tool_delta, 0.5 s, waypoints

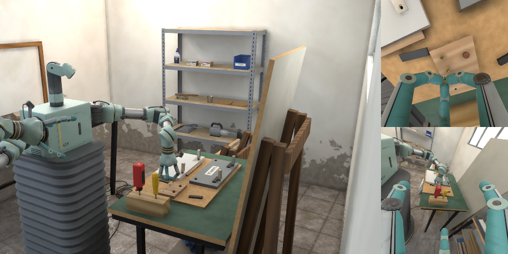R -454 397 1212, 61 29 74, 73 17 -67, 142, tips 0 -82 147, 71 41 147, -71 41 147. L -105 796 1677, 0 100 0, 96 0 -29, 6, tips 0 12 132, 9 -6 132, -9 -5 132. Base. Camera 859, 0 29 96, 100 -1 0

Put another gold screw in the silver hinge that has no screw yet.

R500499501500500500500 L654487436500500500497t500499500i498502500m502501500 B500500500
